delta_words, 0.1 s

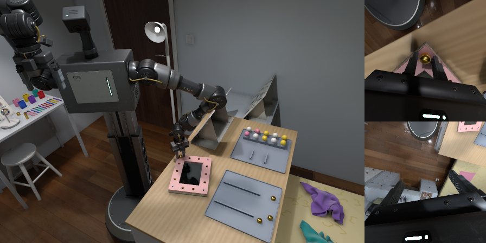R -513 358 752, 0 100 0, 100 0 -1, 110. L -75 1057 1083, 0 100 0, 91 0 41, 33. Base. Camera 1100, -4 59 81, 100 6 0

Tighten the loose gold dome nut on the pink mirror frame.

R right 0 L right 0 tipaway 0 B500500500
